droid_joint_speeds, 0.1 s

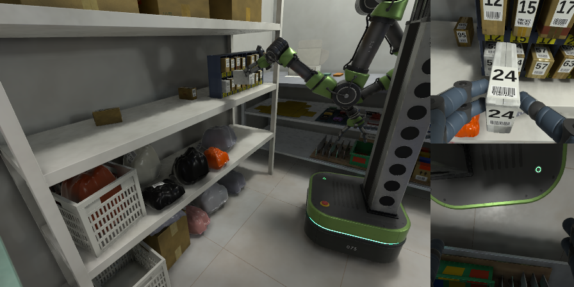R joints -5 -45 100 3 -95 4, 32 -219 525, 0 0 -100, 100 0 0, 126, tips 0 -75 146, 12 74 147, -12 74 147. L joints -4 7 121 52 -81 67, 618 73 968, 83 -25 -50, -30 -95 -2, 27, tips 0 23 145, 12 -22 146, -12 -22 146. Torso joints 527. Base. Camera 280 1259 1114, 39 -82 -41, -91 -41 -6

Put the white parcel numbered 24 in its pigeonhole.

[0.00, 0.00, 0.00, 0.00, 0.00, 0.00, 0.00, 0.000, 0.000, 0.000, 0.000, 0.000, 0.000, 0.000, 0.000, 0.000, -0.71, 0.08, 0.17, -0.58, 0.24, 0.55, 0.90, 0.000, 0.000, 0.000, 0.000, 0.000, 0.000, 0.000, 0.000, 0.000, 0.000, 0.000, 0.000, 0.00]
